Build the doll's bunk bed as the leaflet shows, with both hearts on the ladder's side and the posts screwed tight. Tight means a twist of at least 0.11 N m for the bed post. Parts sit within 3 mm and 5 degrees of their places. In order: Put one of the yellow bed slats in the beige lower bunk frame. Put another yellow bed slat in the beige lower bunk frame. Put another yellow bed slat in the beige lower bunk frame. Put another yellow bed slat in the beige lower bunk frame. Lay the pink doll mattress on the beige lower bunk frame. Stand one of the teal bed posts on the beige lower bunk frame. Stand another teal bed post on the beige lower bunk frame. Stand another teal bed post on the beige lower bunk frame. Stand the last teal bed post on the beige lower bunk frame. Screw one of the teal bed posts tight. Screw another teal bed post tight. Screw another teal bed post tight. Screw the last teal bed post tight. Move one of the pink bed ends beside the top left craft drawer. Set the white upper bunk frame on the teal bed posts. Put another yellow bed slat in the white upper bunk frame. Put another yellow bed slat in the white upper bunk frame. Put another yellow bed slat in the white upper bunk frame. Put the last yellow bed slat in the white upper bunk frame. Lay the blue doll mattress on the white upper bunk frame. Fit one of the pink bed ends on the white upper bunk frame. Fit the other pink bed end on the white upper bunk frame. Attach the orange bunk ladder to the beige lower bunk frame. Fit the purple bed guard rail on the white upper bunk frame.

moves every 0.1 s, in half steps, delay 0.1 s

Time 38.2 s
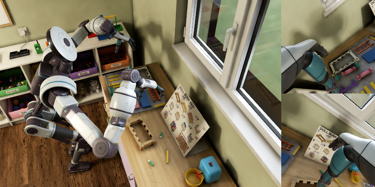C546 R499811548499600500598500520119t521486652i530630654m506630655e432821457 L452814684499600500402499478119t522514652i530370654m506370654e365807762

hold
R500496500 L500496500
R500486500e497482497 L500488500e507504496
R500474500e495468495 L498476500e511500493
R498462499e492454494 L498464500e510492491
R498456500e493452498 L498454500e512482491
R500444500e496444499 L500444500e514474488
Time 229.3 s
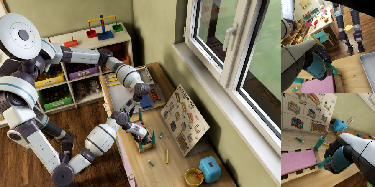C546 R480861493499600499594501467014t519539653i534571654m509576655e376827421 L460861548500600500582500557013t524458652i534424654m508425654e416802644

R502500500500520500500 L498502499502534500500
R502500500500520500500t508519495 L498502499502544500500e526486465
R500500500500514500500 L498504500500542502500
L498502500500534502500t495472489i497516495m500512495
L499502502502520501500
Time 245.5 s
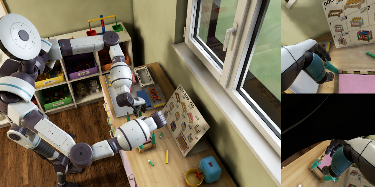C546 R487840494498600500435499576045t521525653i534590654m509591655e410788426 L480860556499600501437500422043t521474653i533410655m509410654e434760634

R578510534498470500500e568462619
R560530529498474500500
R542540519498482499500
R520558507
R509566502497496497500
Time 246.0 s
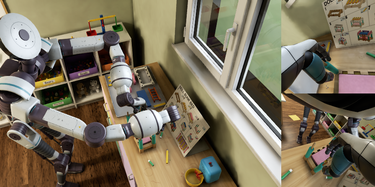C546 R502845501497600500421497561045t521525653i534590654m509591655e425782452 L480860557499600501437500422043t521474653i533410655m509410654e434760634

R500566498 L501498498
R498560499
R500542500
R500530502
hold
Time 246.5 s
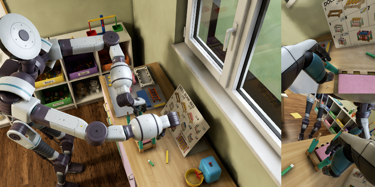C546 R502859500498600499420499560045t521525653i534590654m509591655e425787458 L480860556499600501437500422043t521474653i533410655m509410654e434760634

R500506500
hold
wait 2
Le497512505
Le489540513
Le482564521
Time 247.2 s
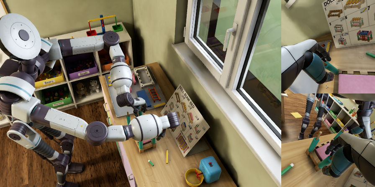C546 R502860501498600499420499560045t521525653i534590654m509591655e425788458 L480860556499600501437500422043t521474653i533410655m509410654e434761634

Le478576520
L500502500e476578518
L500500500e475576514
Le474574510
Le471574507
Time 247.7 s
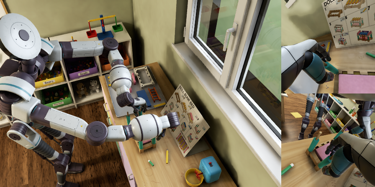C546 R502860501498600499420499560045t521525653i534590654m509591655e425788458 L481860557499600501437500422043t521474653i533410655m509410654e429778639

Le470572503
Le469572501
Le468574497
Le468572493
Le467568490
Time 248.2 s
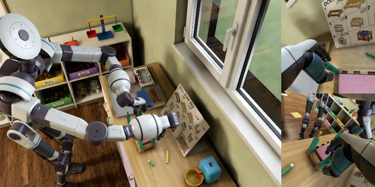C546 R502860501498600499420499560045t521525653i534590654m509591655e425788459 L480860557498600501437500422043t521474653i533410655m509410654e421796640

L500500498e466568488
Le465568484
Le465566482
L500502500e466562479
L500502500e473548482
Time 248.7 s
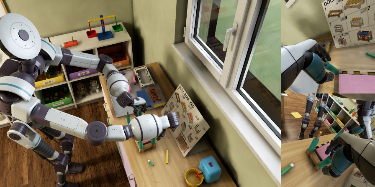C546 R502860501498600499420499560045t521525653i534590654m509591655e425788459 L480860557498600501437500423043t521474653i533410655m509410654e413812636

Le483528490
hold
hold
hold
hold
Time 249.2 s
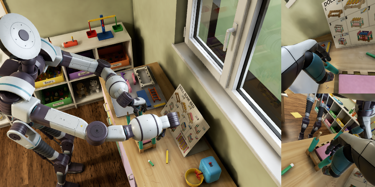C546 R502860501498600499420499560045t521525653i534590654m509591655e425788459 L480860557499600501437500423043t521474653i533410655m509410654e409819634

hold
R500498500t500504500i500498500m500497500 L502498500498500499500t501496500i500504500m500503500
Rt500507500i500494500m500493500 L504496499496500499500t501493500i500508500m500506500
Rt500510500i500491500m500490500 L502496501t500490500i500510500m500509500
Rt500511500i500489500m500489500 Lt500489500i500506500m500511500
Rt500509500i500491500m500495500 Lt500495500i500506499m500505500
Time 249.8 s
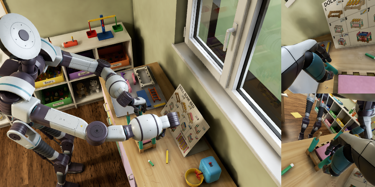C546 R502860501498600499420499560033t521531653i534585654m509584655e425788458 L481860556499600499437499423031t522468653i533417655m509415654e409819634

Rt500503500i499496500m500495500 Lt500498500i500505500m500505500
Rt500499500i499501500m500499500 Lt500499499i500502499m500501499
Rt501509497i499497499m500494498 Lt501487496i499506498m500506497
Rt502519494i499492498m500491496 Lt503476492i498511496m499511495
Rt501514496i499494498m500493497 Lt503473491i498512496m499513495
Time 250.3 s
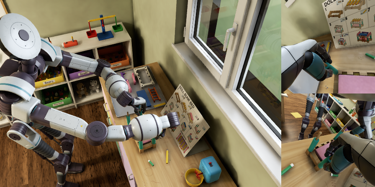C546 R502860501498600499420499560019t521538653i533578654m509577655e425788458 L481860557499600499437499423018t521461652i533424654m509423654e409819634

Rt501512497 Lt503473490i498512496m499513495
R500498500500504500500t501513496i499496498m499493497 L500498500500502500500i498513496m500513495
R500498500500518500500 L500498500500518500500t502476491i499512496m500512495
R498498500500538500500t501514496i500494499m499492497e482512451 L500498500500538498500t502478492i499511496
R498498500502564500500 L500498500500564498500t502480494i499510497m500511496
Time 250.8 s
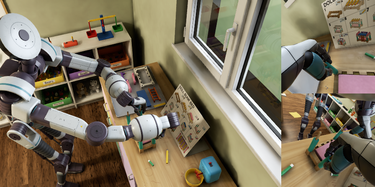C546 R502860501498600499423499564016t522540652i533576653m509577654e424788457 L481860556499600500433499425014t522459652i533425654m509424654e409818636

R498498500502584500500t501516496i499493499m500491497 L498498500500582498500t501482494i498508497m500510496e481456591
R496498499502594500500t501518495i499493498 L498500500498594500500t501484495i498507498m500509497
R496498499501596498500t501519494m500490496e430534389 L498500500498596500500t501486496m499508497e470444598
R498498499503596497500t502517495m500491497 L499500502496596499500t501487496i499506498
R498496500503596497500t502514496i499495498m499492497 L499500502496594499500m500507497
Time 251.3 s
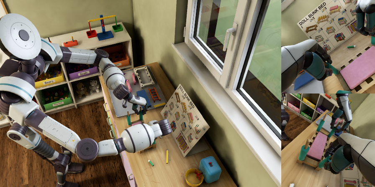C546 R502860500497600498480502598015t521540653i534574654m509576654e412796435 L481860557499600501401499484015t522459652i533425654m509423654e404808655

R496498501503592497500t501512497i499496499m499493498e437512419 L499502502496590501500t501487496e481446564
R497498503503586497500t501510497i499497499m500494498 L500500502498586500500t500487496
R497498503503580497500t501509497i499498499m500495498e451520452 L500502502496584501500
R497498503503578497500t501508498i499498499e450554479 L500502500496580501500t500485496i498507498m499508497
R499498504501576498500e450580506 L500502500496576501500e519446512
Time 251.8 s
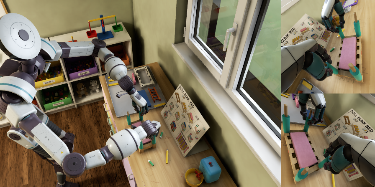C546 R502860500498600499554502584016t521539653i534575654m509576655e398799417 L481860557500600501418499557015t522460652i534425654m509423654e401795669

R501496504501574498500t502510498e454594530 L500502500498574500500t501485495
R500498502500572498500t503512497i499497499m500494498e462584538 L502502501499572502500i499507498m500508497
R498498500498572499500 L502502500499570502500t501485495
R500498502498574499500 L502502500499572502500t501486496
R500498502498576499500t502511497 L502502500499574502500
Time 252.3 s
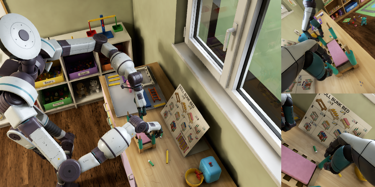C546 R501860501498600501593502536016t521539653i533575654m509576655e388817422 L481860557501600500468500595015t522460652i533425654m508424654e406786669

R501500504498582500500 L501502498500582502500
R501498504498588500500e519536571 L501502498500590502500
R501500504496594501500 L501502498500594502500
R500498502496594501500t502510498m500495498 L501502498500594502500t500485496i499506498m500506498e557496412
R501498504496580501500 L499502496502580501500
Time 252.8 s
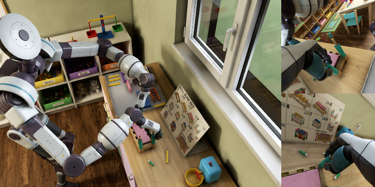C546 R501860501498600502594502466016t521539653i533575654m509576655e390827437 L481860557501600499538501593015t522460652i533425654m508424654e416789655

R501498504496560499500 L499502496502560501500
R499500502496536501500t501509498 L499502496502534501500t499486496
Rt501507498i500497500 Lt499487496
Rt501506498 L498502499502504501500i499505498
Rt501505498m500495498 Lt499488496
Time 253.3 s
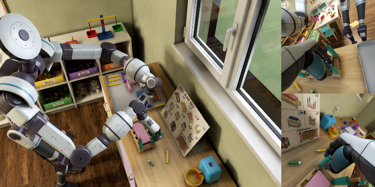C546 R501861501499600501570501428016t521540653i533576654m509577655e394830451 L482860557500600498574501567015t522460653i533425654m508424654e423788643

Rt501504499i499498499
Rt501503499i499499499m500497499 Lt499493498i499503499m500503499
R500496502t500501500i500501500m500499500 Lt500499500i500501500m500501500
Rt499500500m500501500 Lt500501500i500499500m500499500
Rt500499500 L500500498
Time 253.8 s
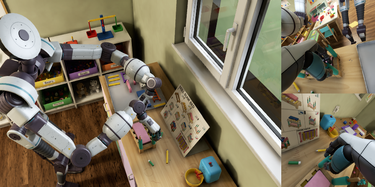C546 R502860501499600500570501428018t522539653i534577654m509578656e395830451 L482860557500600499574501567017t522462653i533425654m508424654e423788642

R498500499500490500500t500499500i500501500m500501499 L502500500500490500500i500498500m500498500
R498500499500472500500t500498500e491492461 L502500500500472500500t500500499m500498500
R498500499500446500500t500495500i500504500m500504500 L498500500500446500500t500503500i500495500m500495500e472502552
R500498498500420500500t500492500i500509500m500508500 L498500500500420500500t500508500i500491500m500493500
R498498499502404500500t500494500i500508500 L499500502500404500500t500508501
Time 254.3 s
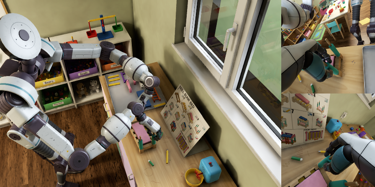C546 R502860501498600499585501448025t521535653i534580655m509581655e393828445 L482860557500600500555500583023t522464652i534421654m508420654e421788647

R497500497502402500500i500504500m500504499 L497498503498400500500t500505501i500495501e443496588
R497500497504406499500 L497498503496406499500t500501501m501498501
R499500496504416499500m500499500 L498498500496416499500t500499500m501499500
R501500498504424499500 L500500500498424499500
R503500497504428499500 L500498498498428499500
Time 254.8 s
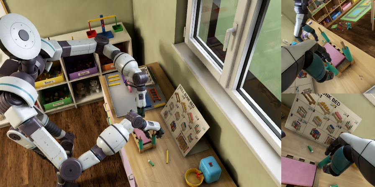C546 R501860501499600498597502523035t521531653i534586655m509586654e388821425 L481860557499600500480499598035t521470653i534414655m509415655e409787665

R503502497504430501500 L498500500498430499500
R501500498504432501500e520458481 L498500499498432499500
R500500500502432501500e532440480 L498500500500430498500e477528508
R501500498502428501500e543426483 L500498500500426498500
R503502497502424501500 L500500498500424498500
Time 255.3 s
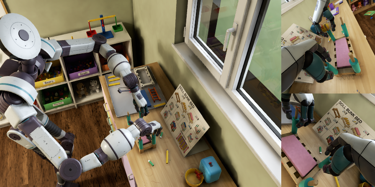C546 R501860501499600499567501574035t521530653i534586655m509586655e392810419 L481860557499600500428500569035t522470653i534414655m509414654e403788671

R505502495502420501500 L502500500500420500500
R502504500500412502500 L501500498502412500500
R504500499500406502500 L502498500502404500500e518554440
R502500501500400502500 L500500498502398500500
R502500501499396502500 L502500500504394499500e535554407
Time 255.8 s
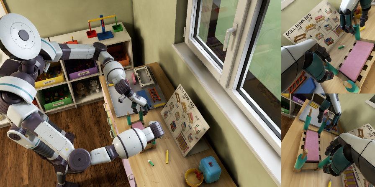C546 R502860500499600500499500600035t521530653i534586655m509586655e404802428 L481860557499600498400499502035t522470653i534414655m509414654e403801663

R503502503499392502500 L501502498504392501500
R502500501499398502500 L501500498504398501500e537552388
R500500502497416503500 L500502498504416501500
R500498502497438503500 L500500498506438501500
R500496502496466501500 L498498499504466501500
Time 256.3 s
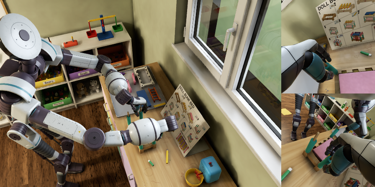C546 R502860500499600501427498568035t521530653i534586655m509586655e421792453 L482860557500600498430498429035t522470653i534414655m509414654e410814641

L498498500504486501500
R498500499496498501500
hold
Ri500499500m500499500 Li500501500
R502502500t500503500i500495500m500496500 L502502500t500497500i500504500m500503500
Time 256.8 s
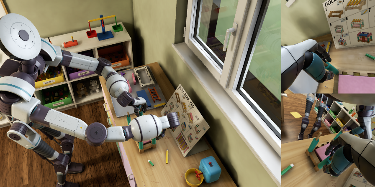C546 R502860500498600500421499561035t521530653i534586655m509586655e424790458 L481860556500600500437499422035t522470653i534414655m509414654e411816635

Rt500507500i500494500m500495500 Lt500493500i500505500m500507500
Ri500494500m500494500 Lt500495500i500506500m500505500
Rt500504500i500494500m500494500 L502500500t500496500i500506500m500505500
Rt500503500m500495500 Lt500497500i500505500m500504500
Rt501503499i499498499m500499499 Lt500496500m500504500
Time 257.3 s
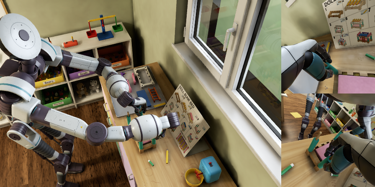C546 R502860500498600499421499561021t521536653i534578655m509578655e424790459 L482860556500600500437500422022t522464653i534422655m509421654e411816635

Rt501512497i499495498m500496498 Lt499500500m499500500
Rm500496497 Lt500492497i499504498m499504498
R500500500500512500500t501513496i499495498m499495497e497498488 L498500500500512500500t501484495i499508497m499507497
R500500500500530500500t502515495i499494498m499494497 L498500500502530500500t502484495m500508497
R500500498500554500500 L499498502500554500500t501488497i499505499m500506498e492468560
R498500499500576500500t502517495i499491497m500492497 L498500500500576498500t501485495i499507498m500507497
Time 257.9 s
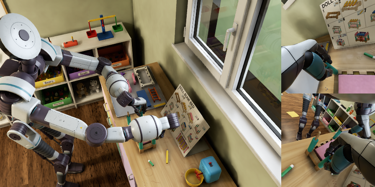C546 R502860500498600499426499567015t521540652i533576654m509577653e423790456 L482860556499600501431500428015t522460652i533426654m508423654e411815637

R498498499500590500500t502521493i498490497m500490497e439544391 L498500500498590499500t501484495i499508498m500508497e477450598
R498498499502596500500t503523492i498489496m500489496 L498500500498596499500t500482494i499509497m500509496
R498498499503596497500t503524492i498488496m499488496 L499500502498596500500t500483494i498508497
R498498499503596497500t503523492m499489496e425532401 L499500502498598500500t500484495m500508496e469446584
R498496500503594497500t502521493i498489497m499490496 L499500502496596499500t500485496i498507498m500508497
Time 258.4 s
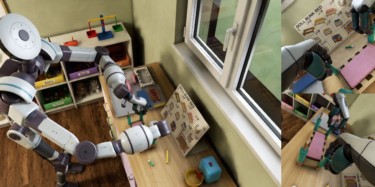C546 R502860500497600498490502599014t521540652i534575654m509576653e410799434 L482860557500600502400500492014t523460652i534426654m509423654e406804658

R498496500503592497500t502520494i498490497 L500500502496592499500i499507498
R497496503503586497500t502518494i498491497m500492497e439536453 L499500502496586501500t500485495e493444541
R499496502501582498500t501516495m500493497e440562484 L500502502496582501500
R500496502501578498500t501514496i499493498m500494498e444586514 L500502502496578501500t500487496i499506498m499507497e516440515
R500498502501574498500e448594533 L502502501498572500500
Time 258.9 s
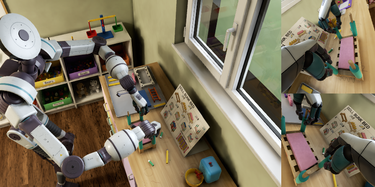C546 R502860500497600500561502579014t521540652i533575654m508575654e395807420 L481860557501600501423500564014t522460652i534426654m509423654e403790670

R500496500501570498500t501513496i499494498m500495498e459576537 L502502501498568500500t500488496i499505498
R500496500500568498500t501512497 L502502501499568502500
R500496502498570499500t502511497m500495498 L502502501499570502500t500487496i499506498
R502498501498572499500i499494498 L502502500498572500500t500485496i498507498m500508497
R502498501498578499500i499495498 L502502500498576500500t500483495i498508498
